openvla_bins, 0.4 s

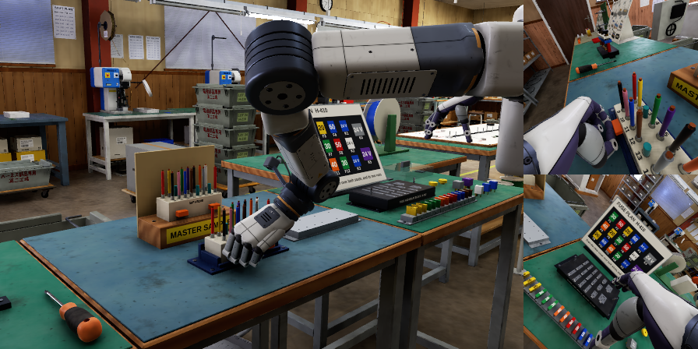R 545 -110 1384, -2 98 21, -80 -14 58, 96, tips 15 -12 123, 21 106 124, 4 106 125, -13 107 122, -28 104 102. L -45 172 933, -31 83 47, 74 -10 67, 0, tips 17 -41 106, 19 -51 107, 7 -44 69, -10 -40 61, -21 -40 56. Base. Camera 372, 2 -98 -20

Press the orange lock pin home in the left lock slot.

128 128 128 128 128 128 255 128 128 128 128 128 128 128 128 128 128 128 128 128 128 128 141 133 114 128 128 128 0 128 127 127 128 128 128 128 128 125 128 127 124 127 128 126 128 128 128
